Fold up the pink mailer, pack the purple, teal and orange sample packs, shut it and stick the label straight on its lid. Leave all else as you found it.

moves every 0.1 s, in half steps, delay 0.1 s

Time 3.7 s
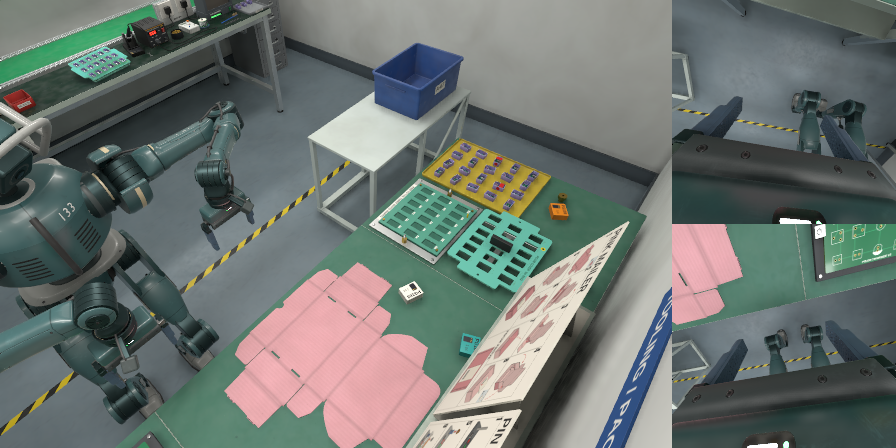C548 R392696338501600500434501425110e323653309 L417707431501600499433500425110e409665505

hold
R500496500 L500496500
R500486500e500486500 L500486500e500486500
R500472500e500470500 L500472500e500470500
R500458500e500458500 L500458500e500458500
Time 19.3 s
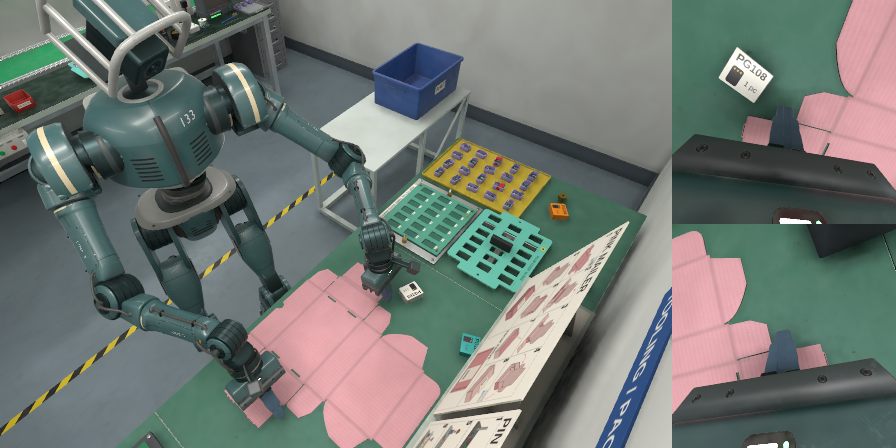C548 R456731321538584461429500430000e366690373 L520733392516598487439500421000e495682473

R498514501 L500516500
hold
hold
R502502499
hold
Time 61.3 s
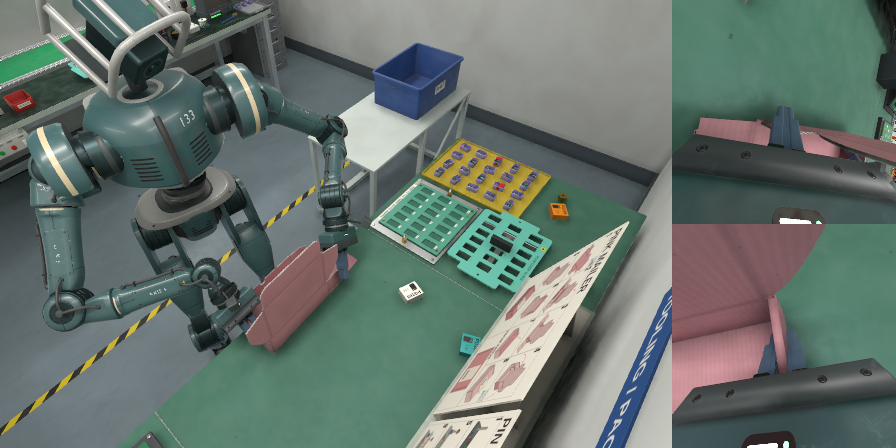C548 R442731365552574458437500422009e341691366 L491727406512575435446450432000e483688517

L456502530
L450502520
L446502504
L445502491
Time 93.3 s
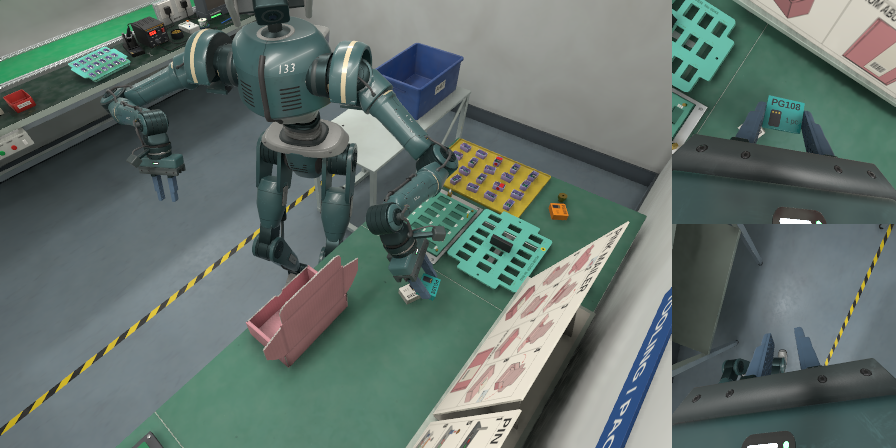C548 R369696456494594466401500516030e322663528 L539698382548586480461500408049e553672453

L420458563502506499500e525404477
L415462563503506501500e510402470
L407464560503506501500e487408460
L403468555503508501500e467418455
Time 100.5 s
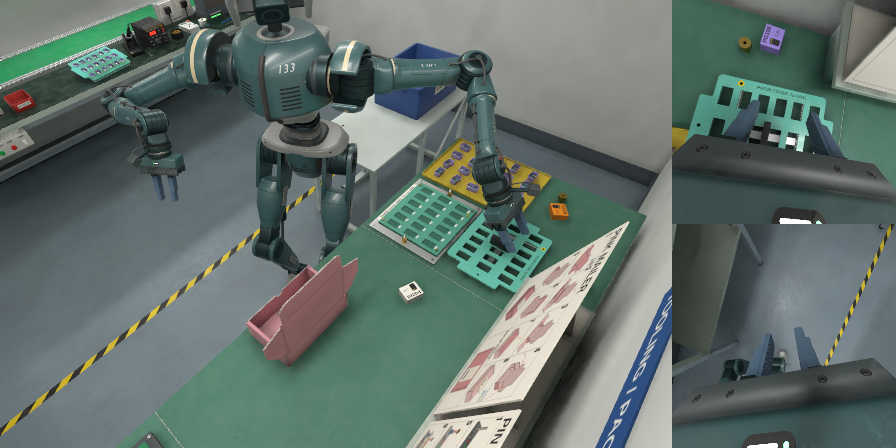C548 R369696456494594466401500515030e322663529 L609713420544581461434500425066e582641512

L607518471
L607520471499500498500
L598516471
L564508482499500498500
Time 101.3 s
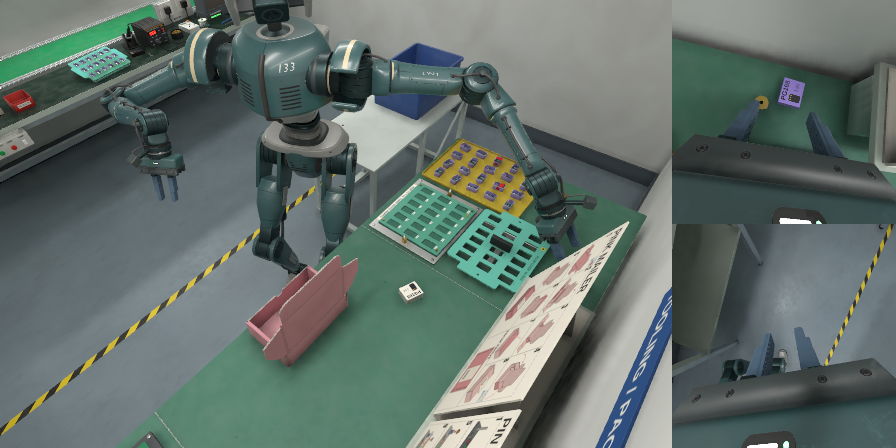C548 R368696456494594466401500516030e322662529 L637718413545580460434500425066e582641495

hold
R500502500 Le499508509
R500508500 L500498500
R500516500e500518500 Le501520513
R500524500e500526500 Le501526514
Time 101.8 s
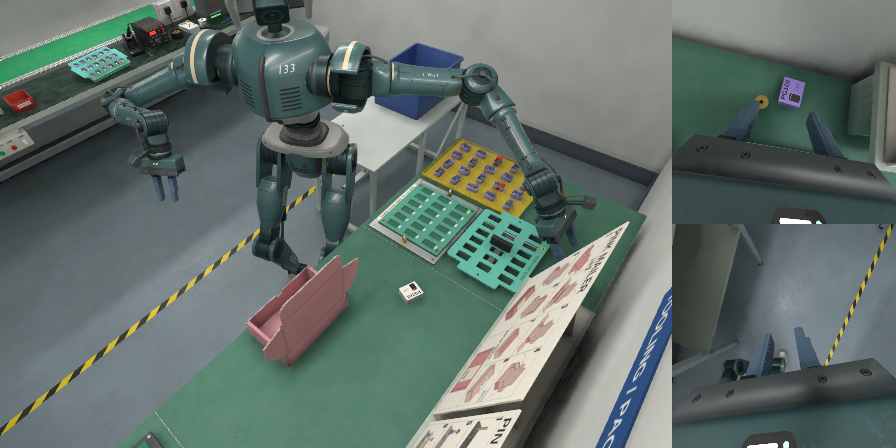C548 R369697456494594466401500516030e322663529 L637718413545580460434500425066e582642496

R500532500e500534500 Le502534516
R500534500e500536500 Le502534516
R500538500e500540500 Le502538516
R500538500e500540500 L499500498e501538514
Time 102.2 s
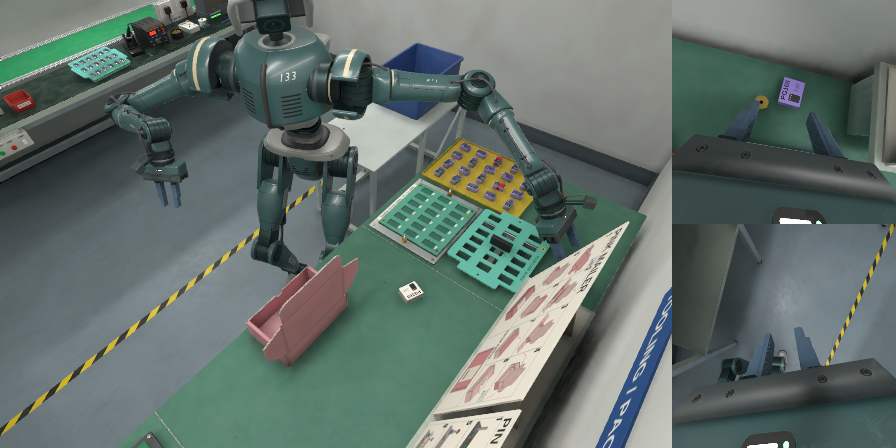C548 R369703456494594466401500516030e322670529 L637717413545580460434500425066e582649499

R500538500e500538500 Le501536513
R500532500e500534500 Le502532510
R500526500e500528500 L500502500e501526508
R500520500e500520500 Le500520506
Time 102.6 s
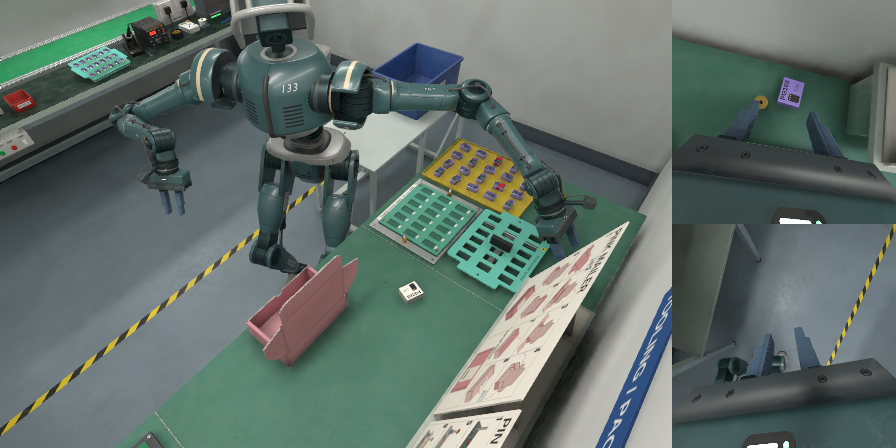C548 R369711456494594466401500516030e322678529 L637717413545580460434500425066e582656501

R500512500
hold
hold
hold
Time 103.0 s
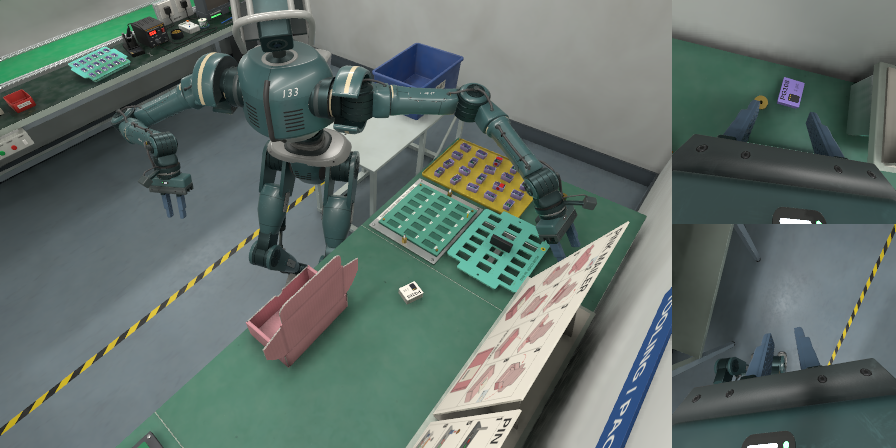C548 R369714456494594466401500515030e322680529 L637717413545580460434500425066e582659502

L508518477501512504497
L516536457502524506500
L519544456501520504500
L518542469503510501497
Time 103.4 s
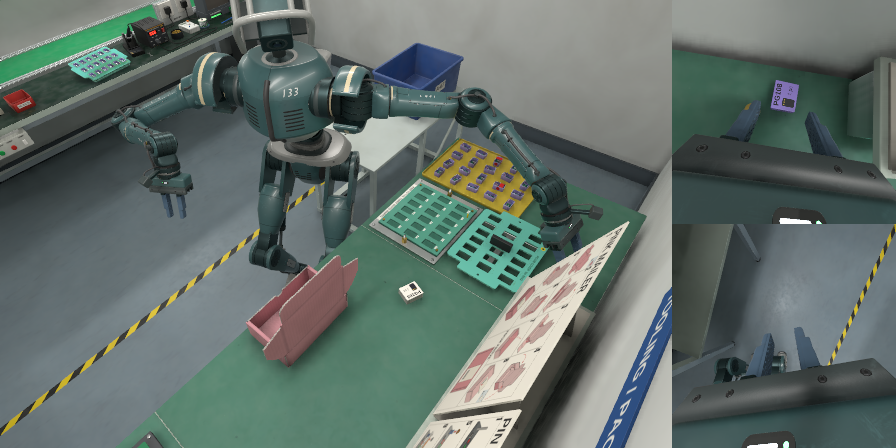C548 R369714456494594466401500516030e322680529 L640723407539581457426499432063e582659496

L517536478
L516534481500502500497
L514530486
L512524487
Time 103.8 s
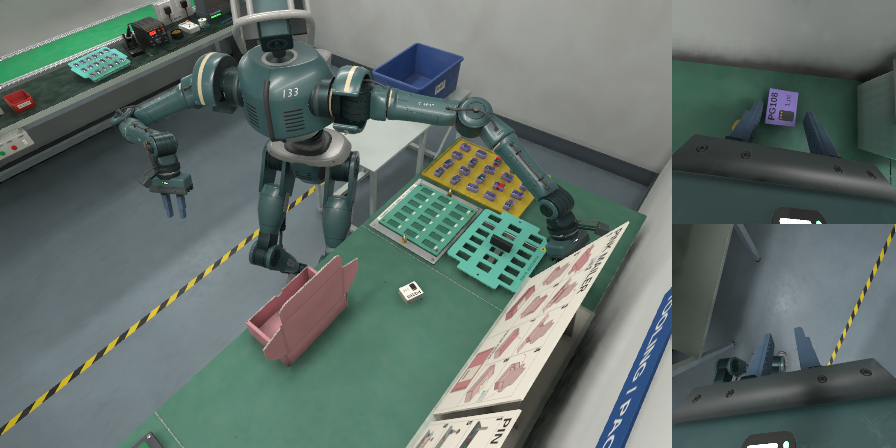C548 R369714456494594466401500516030e322680529 L643730403537582456424500435057e579658483

L505514492
R500500500
L501502502500498500500
L501500502500498500497
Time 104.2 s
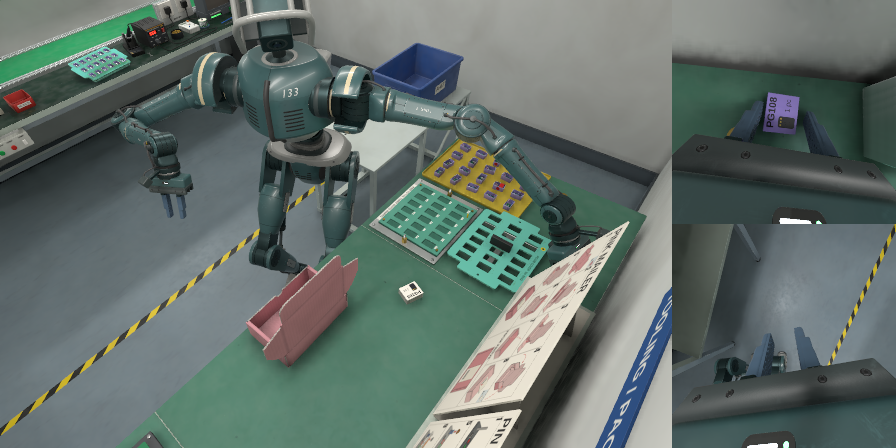C548 R369714456494594466401500516030e322680529 L644733401537582456424500435057e577658476

hold
L500500500500500500497
hold
L500500500500500500497
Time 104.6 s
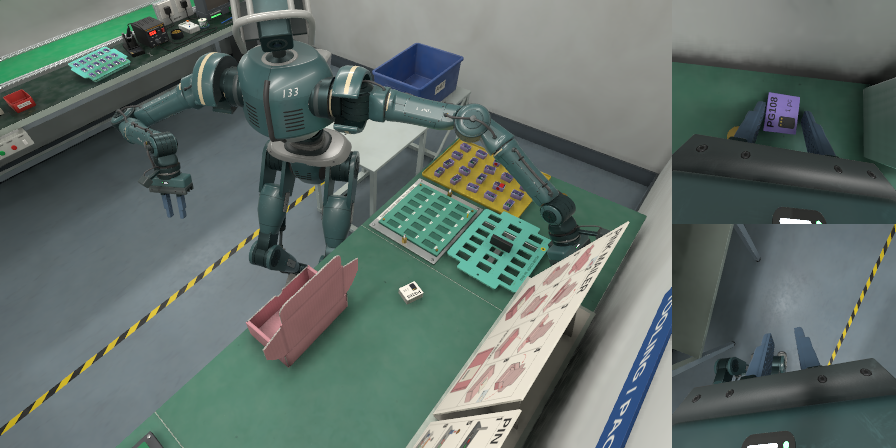C548 R369714456494594466401500516030e322680529 L644733401538582457425500434051e577658476

hold
hold
L500500500500500500497
hold
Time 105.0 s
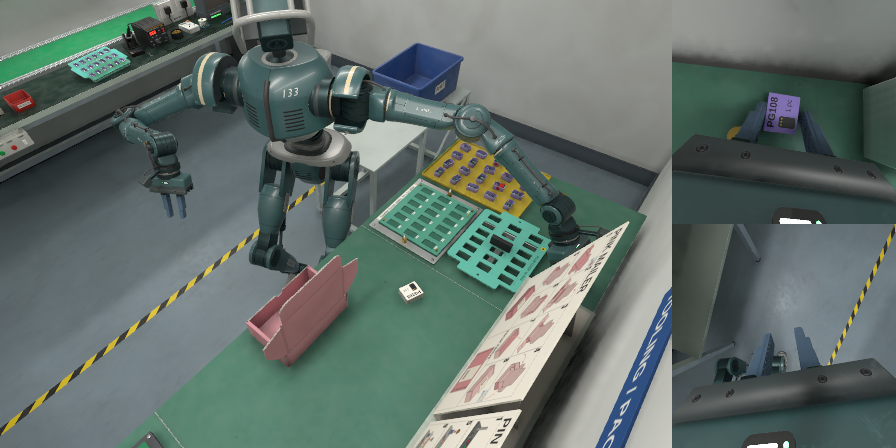C548 R369714456494594466401500516030e322680529 L644733401538582457425500434045e577658476

L500500500500500500497
hold
L500500500500500500497
hold
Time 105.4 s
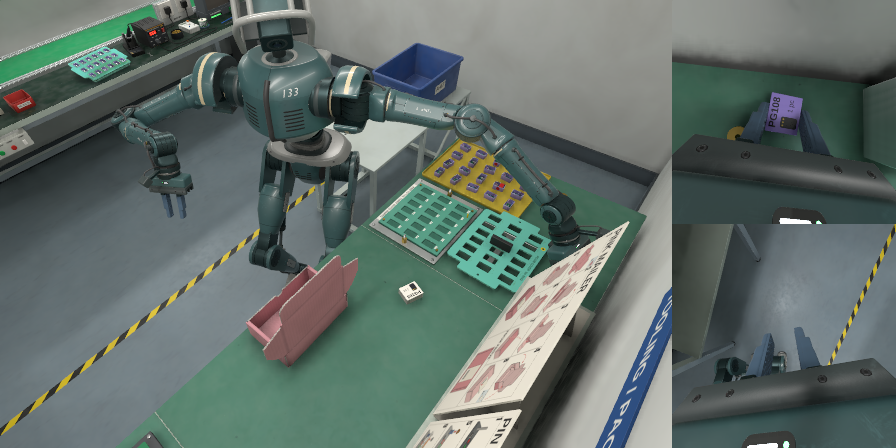C548 R369714456494594466401500516030e322680529 L644733401538582457425500434041e577658476

L500498500
L498486501
L496470501
L492454507
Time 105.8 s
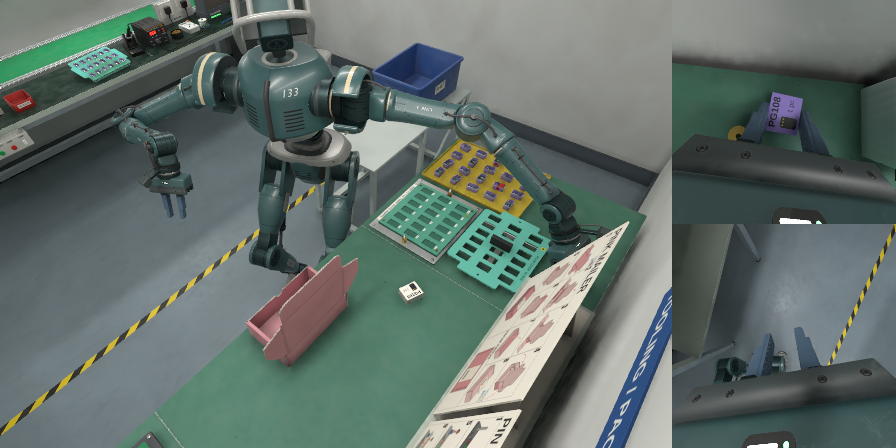C548 R369714456494594466401500516030e322680529 L644731402538582457425500434041e577658477

Re498500501 L490442513e517496556
L487432516
L487432516
L490454508
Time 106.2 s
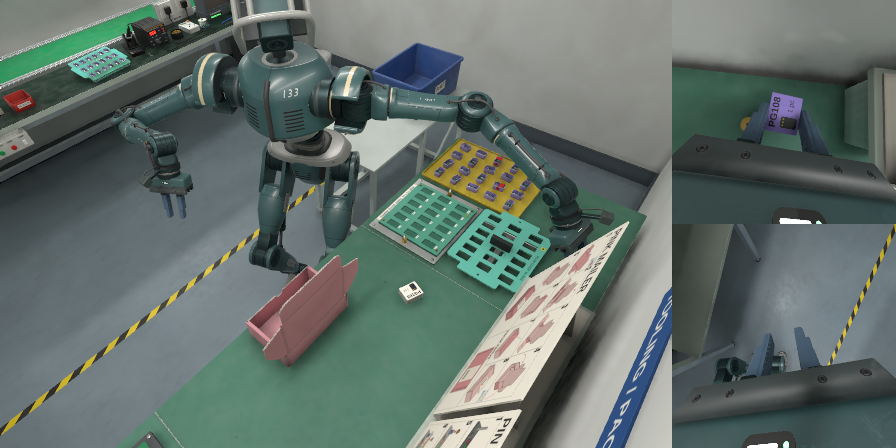C548 R368714456494594466401500516030e322680529 L642718404538582457425500434041e581657488

hold
L500500500
hold
L500498500
R500490500e500492500 L500490500e500492500
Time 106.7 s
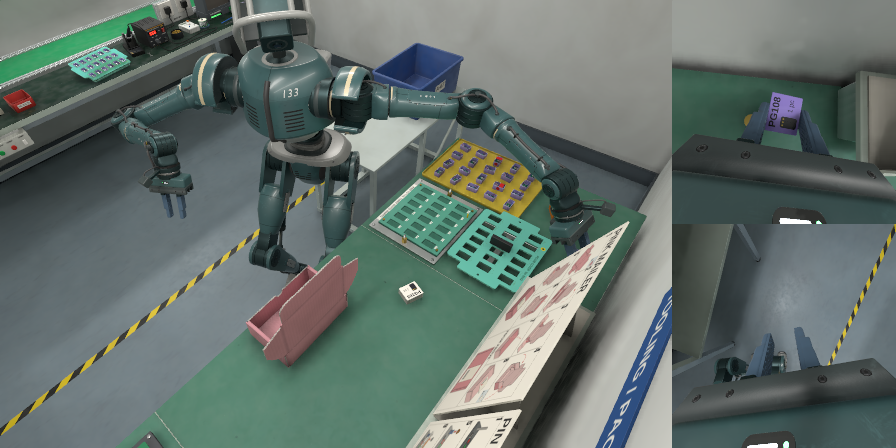C548 R369714456494594466401500516030e322680529 L641714405538582457425500434041e581657492

R500474500e500476500 L500474500e500476500
R500458500e499462498 L500458500e501462502
R500450500e499458498 L500452500e501460502
R500452500e499456498 L500452500e501458502
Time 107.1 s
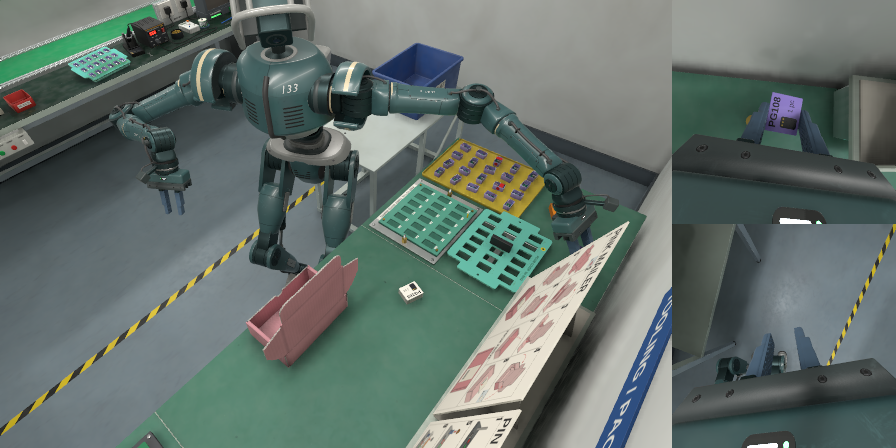C548 R369709456494594466401500515030e322676528 L641709405538582456425500434041e581653492

R500456500e500458500 L499456498e500458500
R500460500e500460500 L500462500e500460500
R500466500e501462502 L500466500e500460500
R500478500e501466504 L500478500e499464498
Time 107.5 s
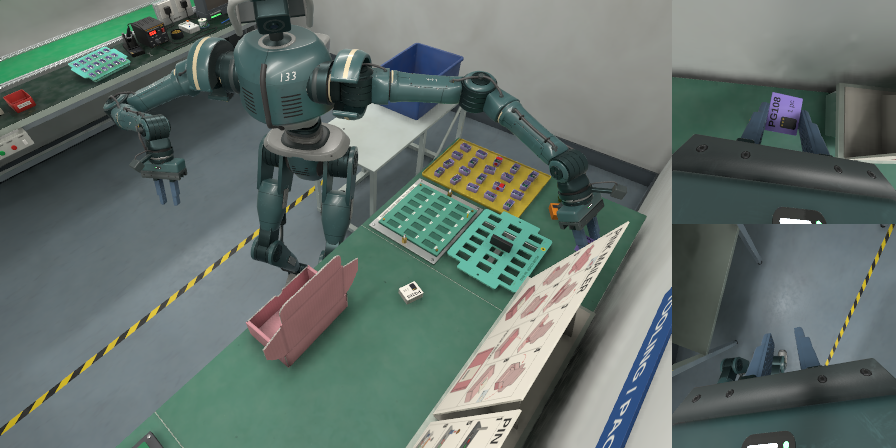C548 R369699456494594466401500516030e322667528 L641700405538582456425500434041e581644492

hold
R500500500
hold
hold
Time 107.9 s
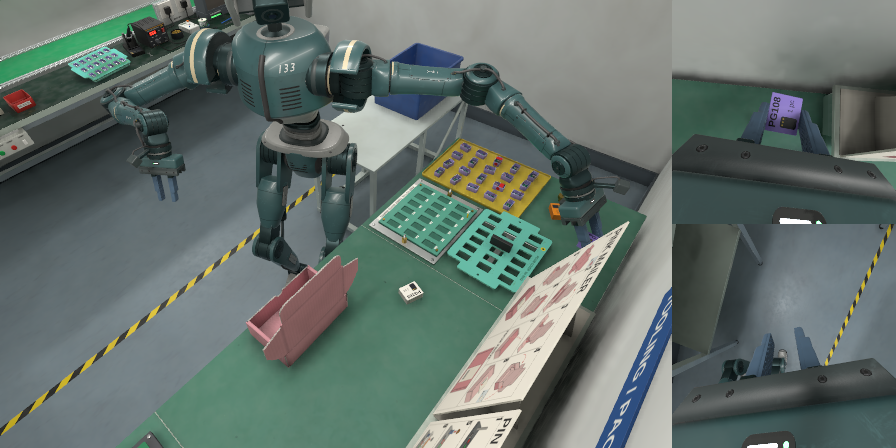C548 R369697456494594466401500516030e322663529 L641697405538582457425500434041e581640492

hold
L454502507
L407504515501500502500
L382502518501498502500
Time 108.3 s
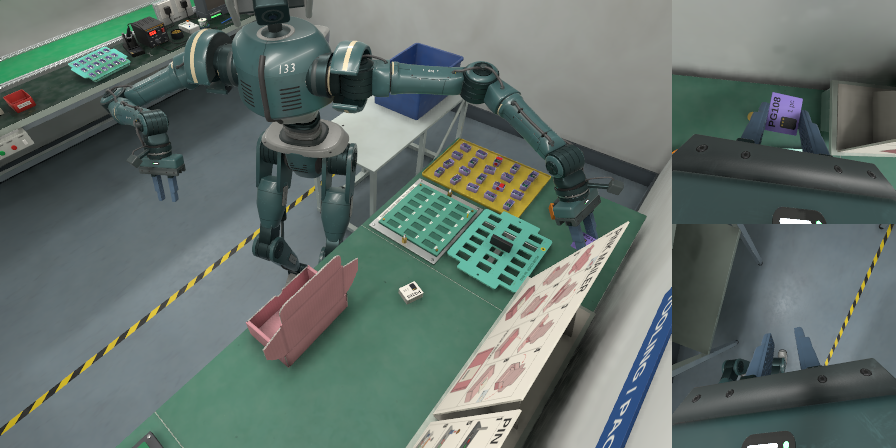C548 R369697456494594466401500516030e322663529 L635698406538582457425500434041e582640494

L384502517
L385506514503498501500e500496534
L384506515e501500525
L384504515501498502500e501500514
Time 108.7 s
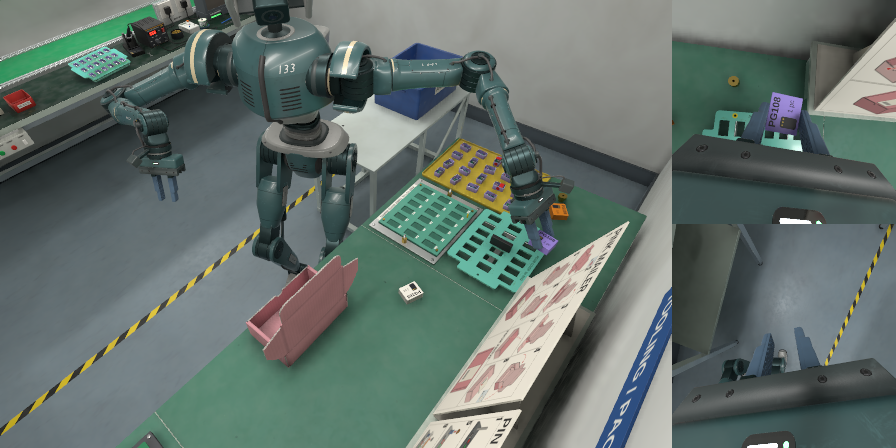C548 R369697456494594466401500516030e322663528 L611698409538582458426500433041e582638505

L383504513501498504500e501498504
L385506513e502500493
L384506511503498503500e502502482
L384506511e502502471
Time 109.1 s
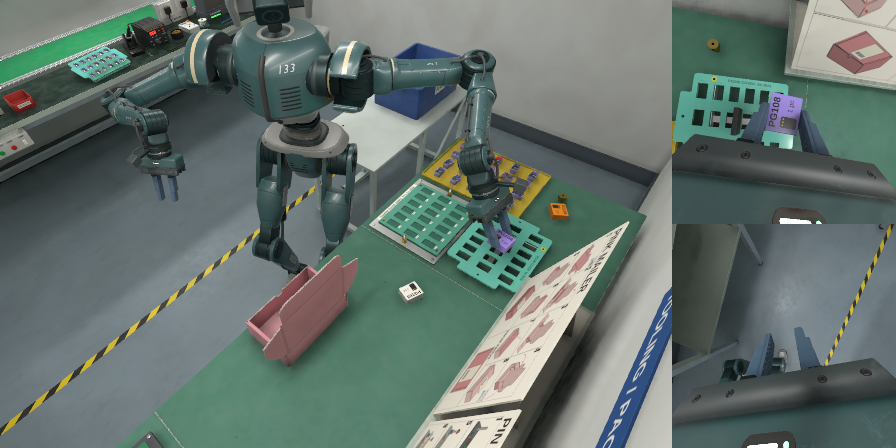C548 R369697456494594466401500516030e322663528 L584699412537583459427500432041e582638505

L383506509e499502460
L385508508503498501500e495502448
L385508508503498503500
L386506506
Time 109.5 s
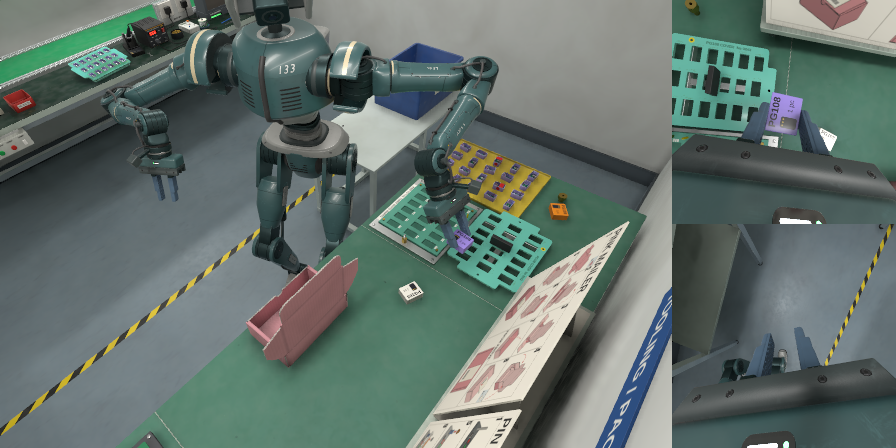C548 R369696456494594466401500516030e322663528 L562700413537584461428500431041e582638498

L384506504501498502500
L385506502503496501500
L386506499503496503500
L385506497e454502391
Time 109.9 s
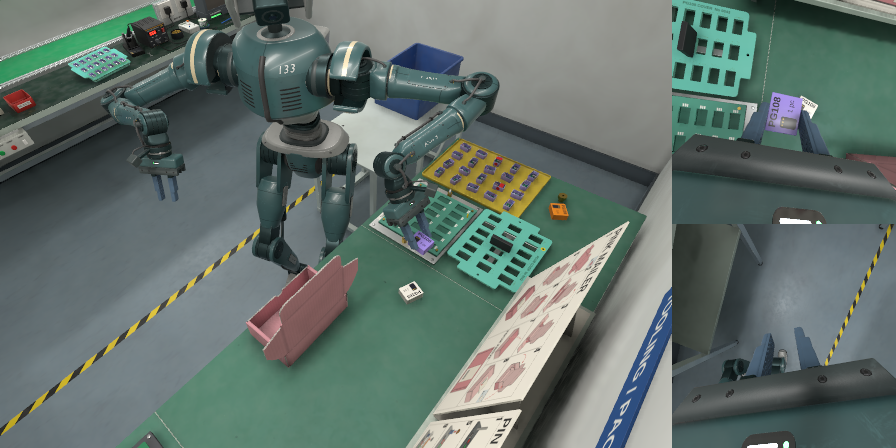C548 R369696456494594466401500516030e322663528 L538702414537585463429500430041e578639480

L387506497501498504500e440496390
L386508493e428498393
L386508488503496501500e417510397
L385508487503496503500e410510406
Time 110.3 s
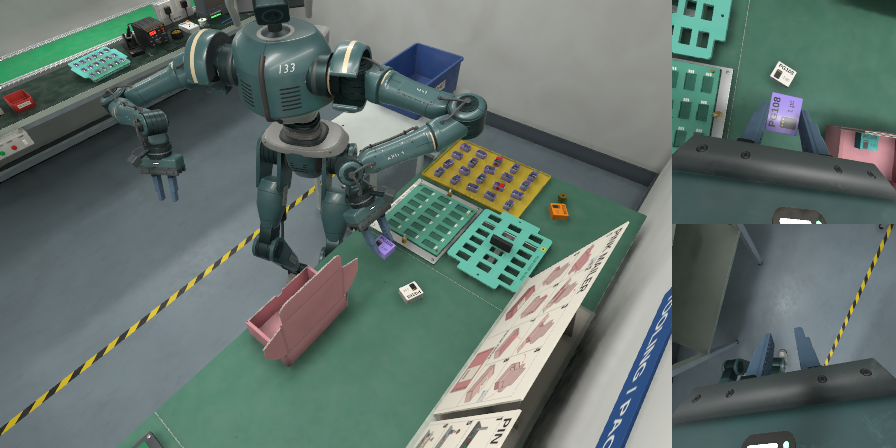C548 R369696456494594466401500516030e322663529 L511703412536586465430500428041e562640451

L387508484
L388508477503498503500
L388510473503496503500
L392510465503496503500
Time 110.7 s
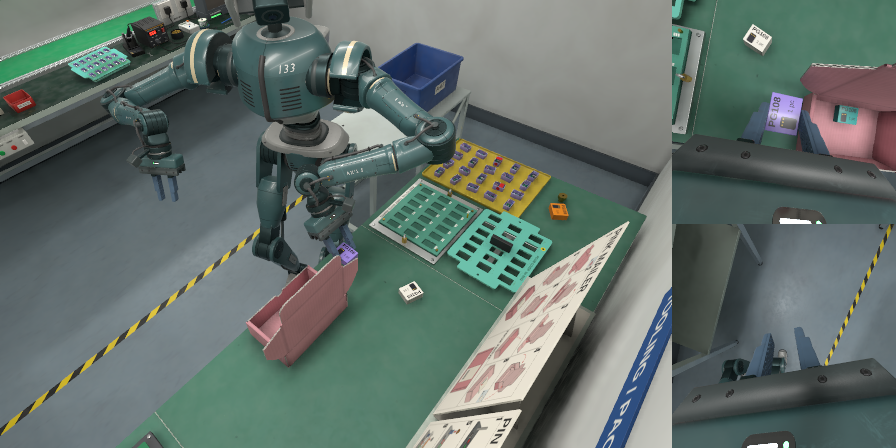C548 R369696456494594466401500516030e322663528 L490705408535588467432500427041e546642438

L393510458502498506500e399508460
L400512447502496506500e402508469
L412512440502496506500e412506478
L447508458
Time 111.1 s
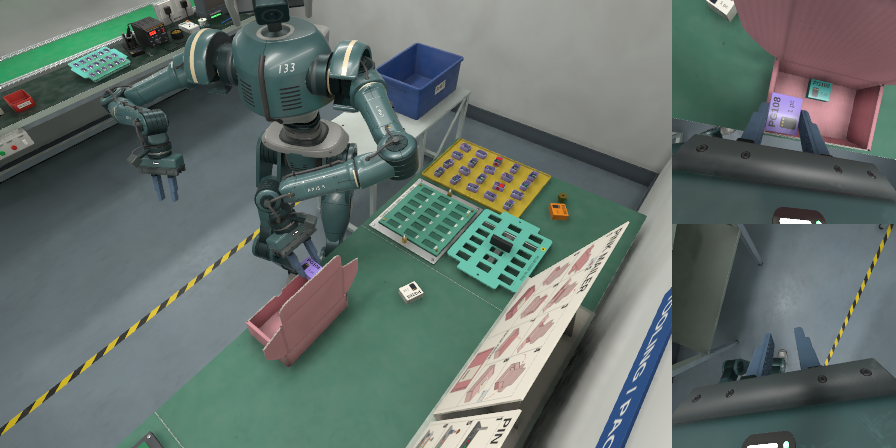C548 R369696456494594466401500516030e322663529 L468707398534589471435500424041e525644429

hold
hold
L502500499
hold
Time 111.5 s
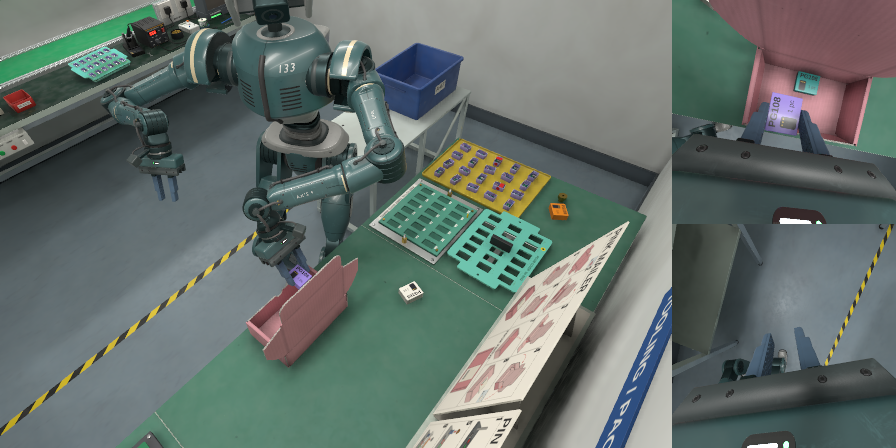C548 R369696456494594466401500516030e322663529 L464708395533590471435499424041e518645428

L502506499
L509532496
L516562492
L516578492
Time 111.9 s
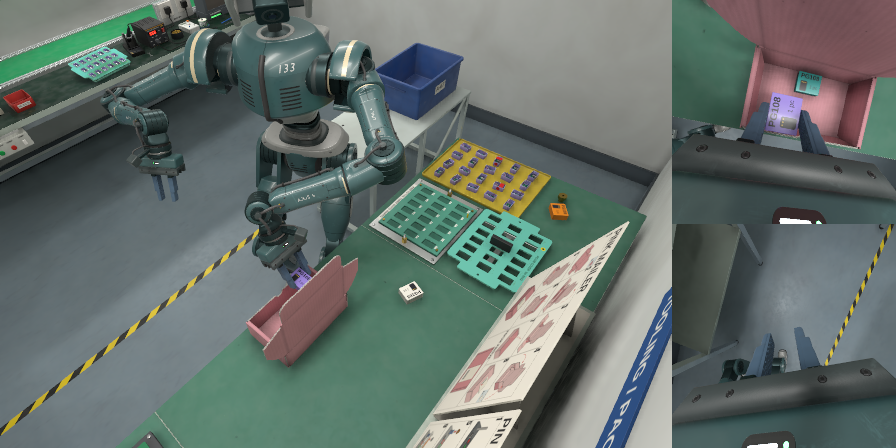C548 R369696456494594466401500516030e322663529 L465712394533590471435499424041e518646428

L511578496
L504568499500500500500
L500554500e488520502
L500540500
